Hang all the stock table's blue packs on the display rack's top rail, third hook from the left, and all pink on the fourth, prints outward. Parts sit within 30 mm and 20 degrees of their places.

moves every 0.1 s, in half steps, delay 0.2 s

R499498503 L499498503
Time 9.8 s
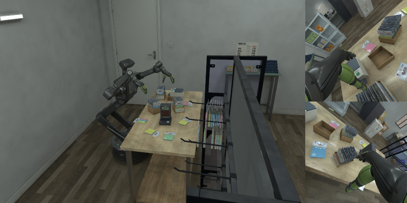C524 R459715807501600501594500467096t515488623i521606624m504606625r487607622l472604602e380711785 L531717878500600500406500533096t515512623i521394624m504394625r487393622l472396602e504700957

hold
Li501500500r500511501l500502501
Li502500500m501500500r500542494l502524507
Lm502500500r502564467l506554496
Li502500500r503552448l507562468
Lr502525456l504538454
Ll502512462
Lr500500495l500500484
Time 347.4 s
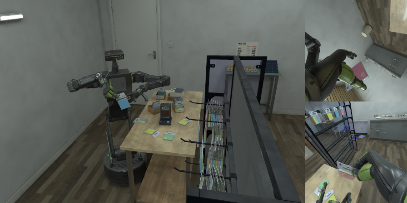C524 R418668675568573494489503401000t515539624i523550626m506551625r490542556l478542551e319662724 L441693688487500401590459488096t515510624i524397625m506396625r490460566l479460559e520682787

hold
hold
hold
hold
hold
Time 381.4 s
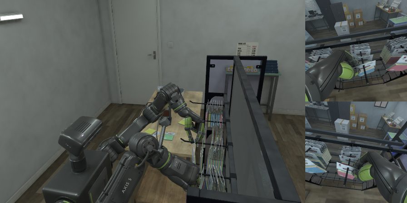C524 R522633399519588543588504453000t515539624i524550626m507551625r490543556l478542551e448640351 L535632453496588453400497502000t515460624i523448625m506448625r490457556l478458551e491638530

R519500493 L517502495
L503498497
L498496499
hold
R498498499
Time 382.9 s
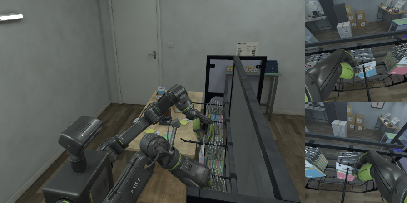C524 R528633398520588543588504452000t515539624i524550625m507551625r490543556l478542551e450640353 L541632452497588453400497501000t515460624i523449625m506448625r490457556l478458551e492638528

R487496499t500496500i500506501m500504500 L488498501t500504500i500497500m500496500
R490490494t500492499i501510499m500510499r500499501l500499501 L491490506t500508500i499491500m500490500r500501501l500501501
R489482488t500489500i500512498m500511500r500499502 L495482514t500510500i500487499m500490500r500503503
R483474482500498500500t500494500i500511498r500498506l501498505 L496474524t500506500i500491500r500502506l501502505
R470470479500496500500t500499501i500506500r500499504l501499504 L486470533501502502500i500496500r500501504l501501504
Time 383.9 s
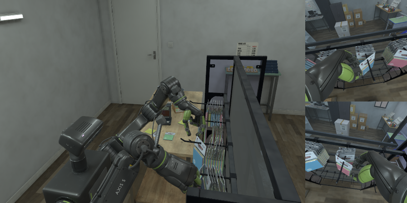C524 R510628394514588545591507460019t515530625i524564625m506564625r490540565l479539557e440639345 L527627462490588454401493510020t515470624i524435626m506436625r490460562l479461557e487638538

R392516516503486505500e460518465 L400520528502514506500r500500502
R403518515503488505500l500501501e463516470 L407520524502512506500r500500502l500499501
R413516514502490506500 L415516524502510506500
R429512512502492506500 L433512520502508506500
R449508509501494504500 L452508513
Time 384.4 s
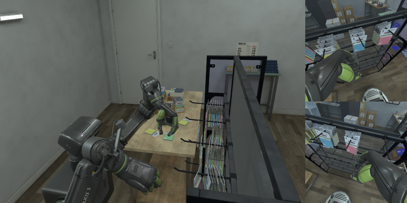C524 R482632398504588548595511472019t515530625i524564625m506564625r490540566l478539559e429644336 L500632471480588457403488522019t515470624i524436625m507436625r490460565l478461559e482642551

R472502505501496502500 L475504507501504502500
hold
hold
hold
hold
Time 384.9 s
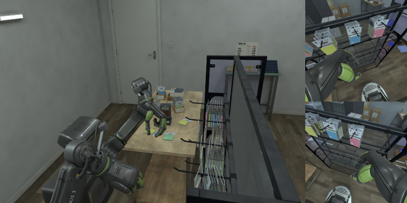C524 R473633400501587549596513475019t515530625i524564625m506564625r490540566l478539560e427644335 L492633473477588458404487525019t515470624i524436625m507436625r490460566l478461559e481643553

hold
L494498502
R496498501
L497498503
hold
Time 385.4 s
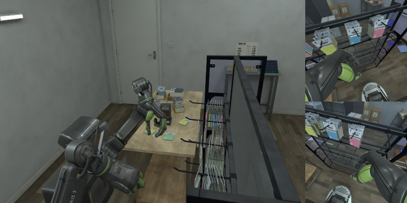C524 R473633400500587549596514475019t515530625i524564625m506564625r490540566l478539560e427644335 L491633473477588458404486525019t515470624i524436625m507436625r490460566l478461559e481643553

hold
hold
hold
hold
hold
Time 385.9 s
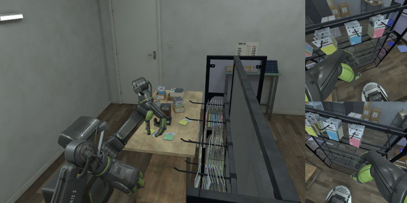C524 R473633400500587549596514475019t515530625i524564625m506564625r490540566l478539560e427644335 L491633473477588458404486525019t515470624i524436625m507436625r490460566l478461559e481643553

B498503500
B495508501
B491513501
B488518502
B485523503
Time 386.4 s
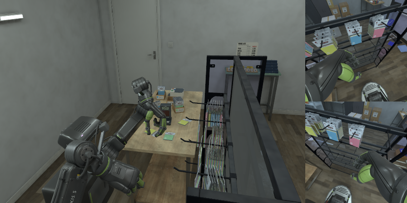C524 R472634401500587549596514476019t515530625i524564625m506564625r490540566l478539560e426644338 L491633475477588458404486525019t515470624i524436625m507436625r490460566l478461559e479643556

B482528503
B478532503
B476536504
B473540505
B471544505
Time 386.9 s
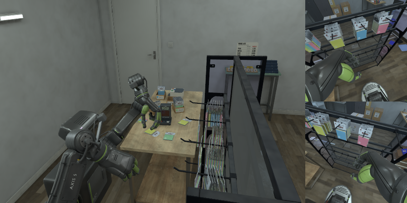C524 R467633419500587549596514477019t515530625i524564625m506564625r490540566l478539560e421644356 L485633493477588458404486524019t515470624i524436625m507436625r490460566l478461559e472643575

B469547505
B467551505
B465553505
B462555506
B461557507
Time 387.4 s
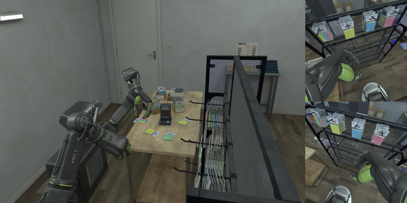C524 R458633449499587549597514478019t515530625i524564625m506564625r490540566l478539560e413644386 L474633523478588457403486522019t515470624i524436625m507436625r490460566l478461559e459643606

R494498501 B461559507
B460560506
B459561506
B459562507
B459562507
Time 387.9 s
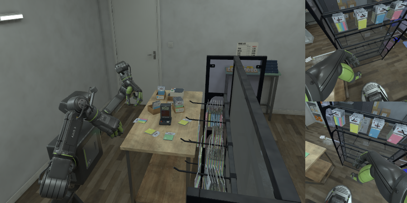C524 R445633486498587549597513481019t515530625i524564625m506564625r490540566l478539560e402644423 L460633561479588457403486520019t515470624i524436625m507436625r490460566l478461559e443643643

B459561506
B460560506
B460559507
B461558507
B463556506
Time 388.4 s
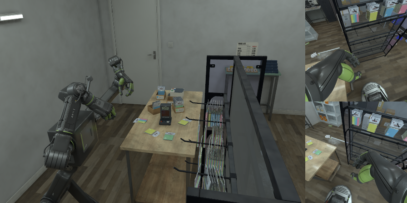C524 R431633525496587548598513483019t515530625i524564625m506564625r490540566l478539560e389644460 L444633600480588456402486517019t515470624i524436625m507436625r490460566l478461559e425643682

B465553505
B466550505
B469547505
B471544505
L499498494 B473541505
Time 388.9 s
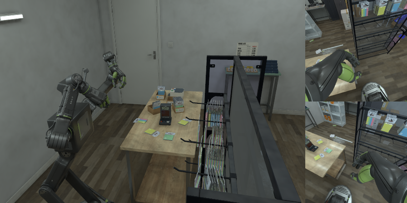C524 R417633559495587548598513485019t515530625i524564625m506564625r490540566l478539560e378644492 L429633634481588456402486515019t515470624i524436625m507436625r490460566l478461559e409643714

B476536504
B479532503
B481528503
B484523503
B488518502
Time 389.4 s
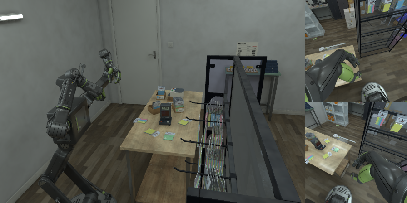C524 R408633582495587548598513487019t515530625i524564625m506564625r490540566l478539560e370644513 L418633657482588455402486514019t515470624i524436625m507436625r490460566l478461559e398643736

B491514501
B494509501
hold
B500503500
B499507500
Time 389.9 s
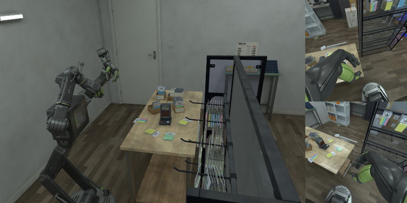C524 R404633591494587548598513487019t515530625i524564625m506564625r490540566l478539560e367644520 L414633666482588455402487513019t515470624i524436625m507436625r490460566l478461559e394643743

B498513501
B498519501
B497526501
B496531502
B495536502
